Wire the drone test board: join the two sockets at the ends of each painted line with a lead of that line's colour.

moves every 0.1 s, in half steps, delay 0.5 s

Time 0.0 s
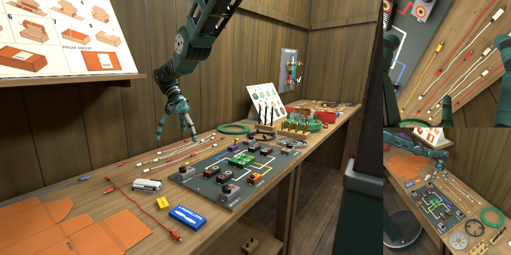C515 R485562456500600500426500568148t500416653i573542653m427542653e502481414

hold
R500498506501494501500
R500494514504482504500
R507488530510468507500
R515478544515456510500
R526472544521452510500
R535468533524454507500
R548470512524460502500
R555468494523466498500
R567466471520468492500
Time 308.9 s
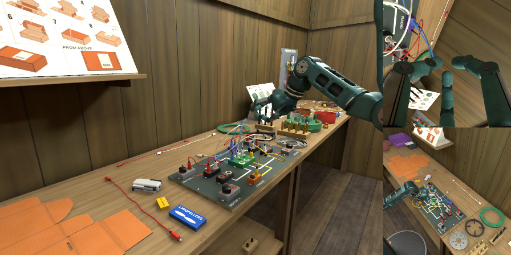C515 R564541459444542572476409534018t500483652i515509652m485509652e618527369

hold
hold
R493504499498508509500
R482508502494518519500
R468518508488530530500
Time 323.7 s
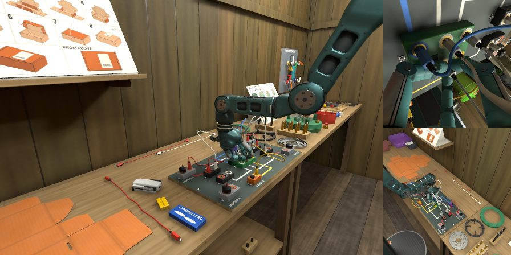C515 R552586451561577518575437519005t500492647i510506650m489506650e583521405

Rt500519488
hold
hold
hold
R507514501
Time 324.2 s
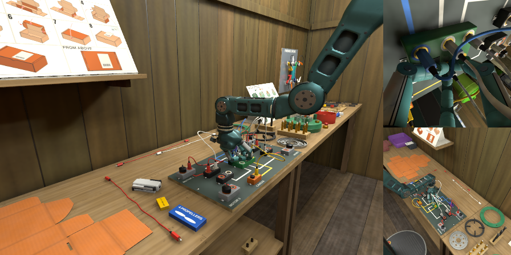C515 R552587451560578518575437519004t500494645i510506650m489507651e583521405

R499504501
R499500501
R499498501t500519488i466480468
Rt500512494i474485479m528484478
Rt500496502i493496495m509495494
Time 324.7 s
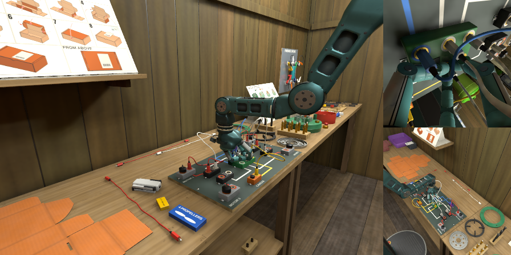C515 R552587451560578518575437519004t500495645i510506650m488507651e583521406

Rt500485506i507504501m494503501
Rt500483506i510506501m492504501
Rt500481507i510506502m492504501
Rt500480507i505503501m496502500
Rt500478508
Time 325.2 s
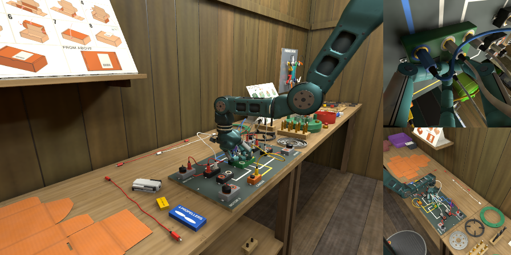C515 R552587451561577517575436520004t500494646i510506651m488507651e583521406

Rt500477508i499500500
R497508500t500475508
Rt500473509
R499506499t500471509
R499502499t500470509
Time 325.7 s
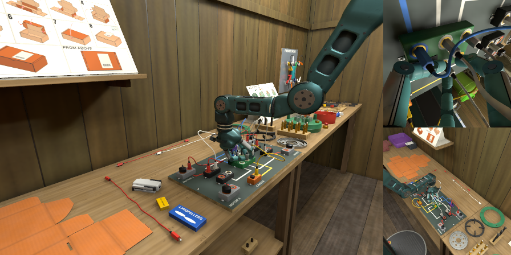C515 R552586451561577517574436519022t500489647i520512652m480512652e582521406

R499498499t500470508
R497496497t500470507
Rt500472506
R497506497
Rt500477505
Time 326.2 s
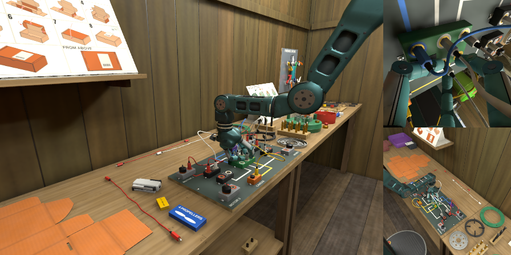C515 R553585451561577518575436519024t500485649i520511652m480511652e582521406

Rt500478505
R499508499t500492503i498499500m501499500
R499502499t500502500i497498499m503498499
R499496501499500501500t500512496i488493494m512493495
R501496501496494510500t500520491i479488488m521488489
R506498500492488520500t500520490i479488487m520488487
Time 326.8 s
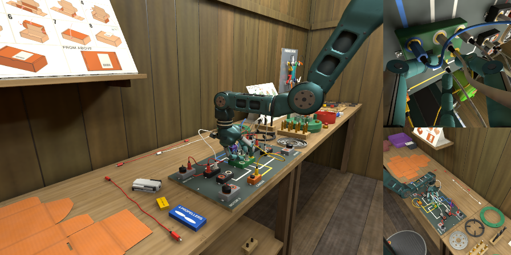C515 R552582451562577518574436519031t500475653i520511652m480511652e583521405

R507500498490484526500t500493504i510506506m494503504
R506502500488482527500i514508508m491505505
R506506500488482527500i515509508m491505505
R504506501488482527500i506503502m496502502
R504504498488484527500t500499500i499500500m500500499
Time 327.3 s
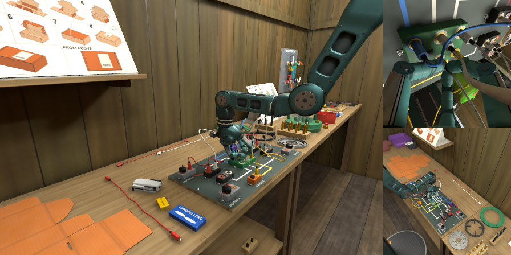C515 R552582451558580518577440523003t500490647i506504646m489506648e584522405

R506504497488484525500i497498499m501499499
R504502498494490516500
R501502501497496506500
hold
Rt500503500i497498499m502499500
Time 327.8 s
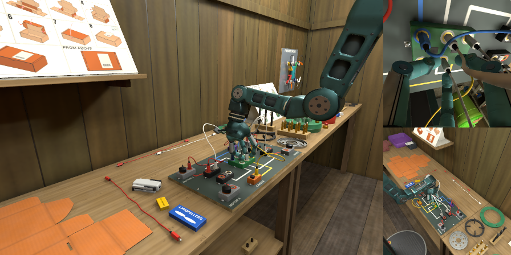C515 R553583451534593516584463540026t500480653i520511654m481511653e594525402

Rt500505500i495497500m504498500
Rt500505500i495497500m504498500
Rt500505500i495497500m504497500
Rt500505500i495497500m504497500
Rt500505500i495497500m505497500
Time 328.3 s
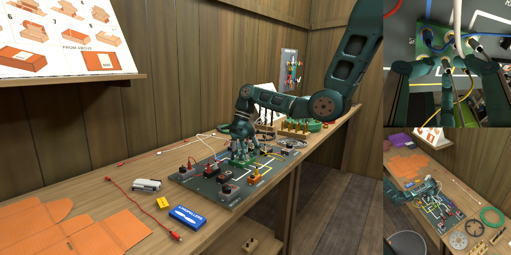C515 R553583451523596514584473546024t500480653i517510653m482510652e597526401

Rt500501499i497499499m502499499
Rt500513493i482490488m517490489
Rt500525483i469482473m531482474
Rt500532476i462478461m539478462
Rt500530478i463479463m538478464
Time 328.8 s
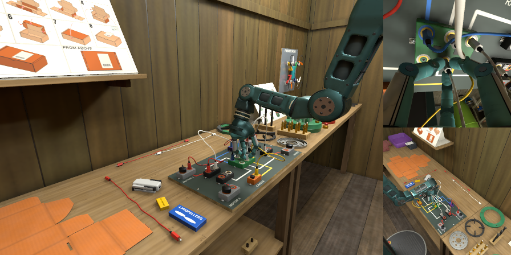C515 R553583451524596514584473546010t500488653i511506654m487508653e597526401

hold
hold
hold
hold
R503496500
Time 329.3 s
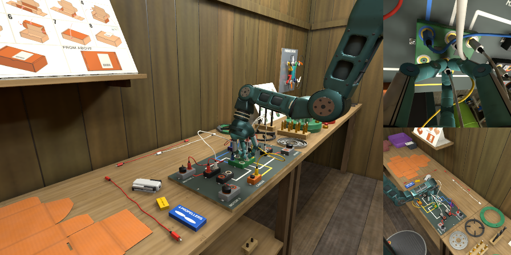C515 R553584451524596514584473546005t500491651i509505652m489506652e597526401

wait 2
R501498501
R500500503
R500504503
R500506503
R501510501
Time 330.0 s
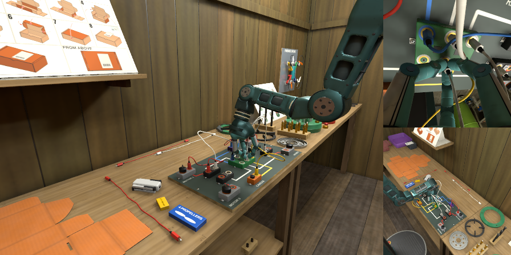C515 R553584451524596514584473546005t500491651i509505652m489506652e597526401

R503516503
R503520503
R503522503
hold
hold
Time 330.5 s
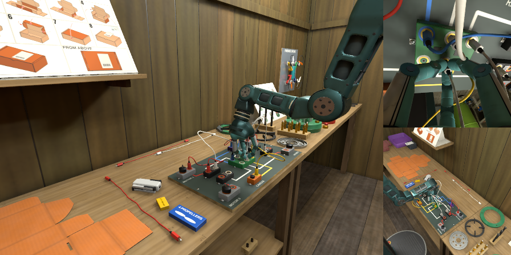C515 R553584451523596514584473546005t500491651i509505652m489506652e597526401

R503512503
R500502503
R499498501
R499496501t500522485i470483475m530483476
Rt500508496i489493494m512493494
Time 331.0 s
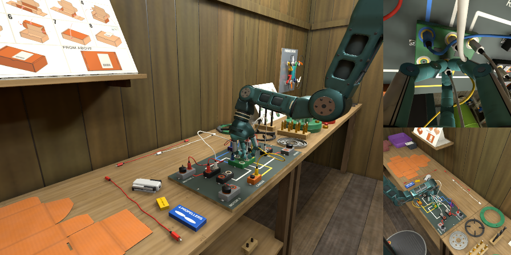C515 R553584451523596514584473546005t500491650i508505651m489507651e597526401

Rt500499500i501500500m500500501
Rm499500500
Rt500499499i501501499m499501499
Rt500499499i501501499m499501499
Rt500497500i503502500m498501499
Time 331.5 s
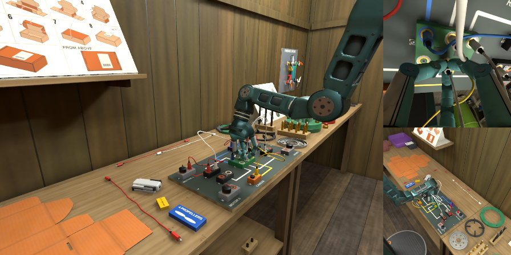C515 R553584451524596513584473546005t500490651i509505652m489507652e597526401

Rt500497500
Rt500499500m499501499
hold
Rt500499501i502501500m501500500
R500500500t500497501i502501500m500500501
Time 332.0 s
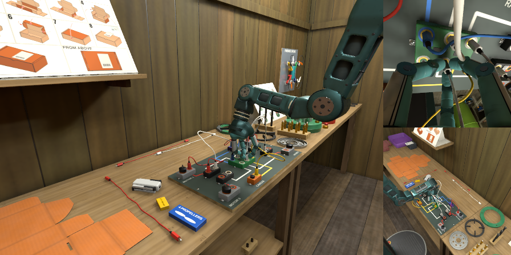C515 R553584451524596514584473546012t500488651i511506652m485509653e597526401

R500498500t500497501i502501500
R500494500t500497501
R500490500
R500488500
R500486500
R500490500
Ri501500500
hold
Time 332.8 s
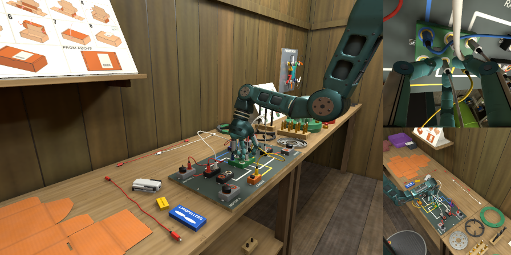C515 R553583451524596514584473546020t500483652i515509652m484509652e597526401

hold
hold
hold
R500502500
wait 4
R499480499
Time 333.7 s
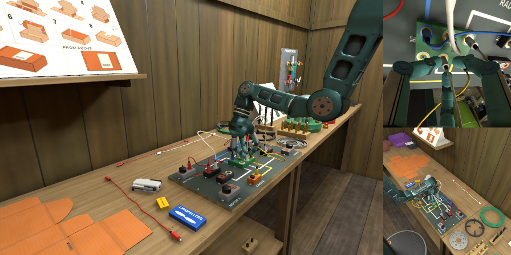C515 R553581451524596514584473546021t500482652i516509652m484509652e597526401

R500460500
R500440500
R501434499t500501500i499499500m501499500
R500432500507500504500t500503499i496498498m504498498
R500432500516498512500t500501500i499499500m501499500
R503410497529496521500
